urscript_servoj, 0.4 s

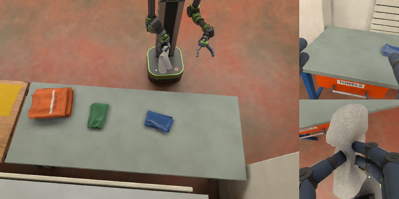R joints -1 10 135 39 -102 120, 527 -143 1163, 44 0 -90, -23 -97 -11, 5, tips 0 -10 142, 12 12 146, -12 12 146. L joints 15 -17 124 72 -59 29, 559 218 1121, 99 -1 -14, -1 -100 0, 121, tips 0 70 146, 12 -68 147, -12 -68 147. Torso joints 718. Base. Camera 1596 -362 2599, -40 4 -91, 7 100 2
servoj([-0.0244, 0.1744, 2.3547, 0.6739, -1.7863, 2.0970]) # right
rq_move(245) # right
set_thumb([0.000, -0.010, 0.142]) # right
set_index([0.012, 0.012, 0.146]) # right
set_middle([-0.012, 0.012, 0.146]) # right
servoj([0.2579, -0.2969, 2.1617, 1.2575, -1.0371, 0.4979]) # left
rq_move(10) # left
set_thumb([0.000, 0.070, 0.146]) # left
set_index([0.012, -0.068, 0.147]) # left
set_middle([-0.012, -0.068, 0.147]) # left
set_torso([0.718])
set_base([0.000, 0.000, 0.0000])

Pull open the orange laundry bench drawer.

servoj([-0.0222, 0.1736, 2.3561, 0.6751, -1.7861, 2.0981]) # right
rq_move(254) # right
set_thumb([0.000, 0.008, 0.133]) # right
set_index([0.012, -0.006, 0.138]) # right
set_middle([-0.012, -0.006, 0.138]) # right
servoj([0.2555, -0.2980, 2.1633, 1.2558, -1.0351, 0.4987]) # left
rq_move(12) # left
set_base([0.024, 0.084, -0.0714])
